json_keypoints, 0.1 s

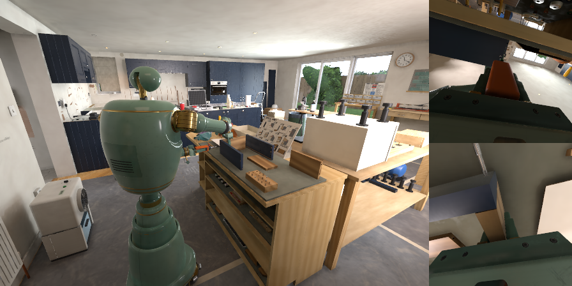R 640 -339 923, 11 -14 -98, 77 64 0, 18. L 488 -159 929, 65 -76 1, 76 65 -3, 42. Base. Camera -759 -628 1431, 91 27 -32, 28 -96 -1
{"right": {"points": [627.2, -322.8, 1040.7, 625.9, -351.1, 922.5, 655.1, -327.0, 922.5]}, "left": {"points": [409.5, -67.8, 927.9, 511.3, -138.5, 927.8, 464.5, -178.8, 929.6]}, "base": [0.0, 0.0, 0.000]}

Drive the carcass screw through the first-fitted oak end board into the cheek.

{"right": {"points": [625.0, -315.6, 1042.2, 630.5, -337.4, 923.9, 645.6, -324.1, 923.9]}, "left": {"points": [414.9, -74.2, 930.2, 513.2, -147.8, 930.2, 474.1, -181.8, 930.8]}, "base": [0.0, 0.1, 0.000]}
